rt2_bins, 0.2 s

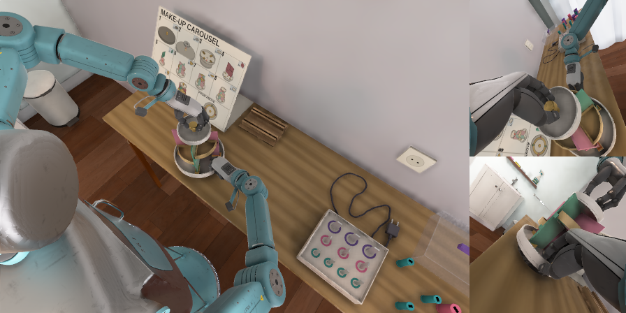R 455 66 45, 8 46 -88, 15 87 47, 1, tips 15 36 124, 23 52 125, 7 52 124. L 468 157 227, 0 0 -100, -55 83 0, 22, tips 15 -28 124, 24 -64 125, 6 -67 125. Base. Camera 172 -249 923, 37 29 -88, 63 -78 1

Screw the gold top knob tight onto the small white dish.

0 128 128 128 128 128 128 255 128 128 128 128 128 128 128 128 128 128 129 128 128 128 77 205 128 128 128 128 128 128 128 128 128 128 128 128
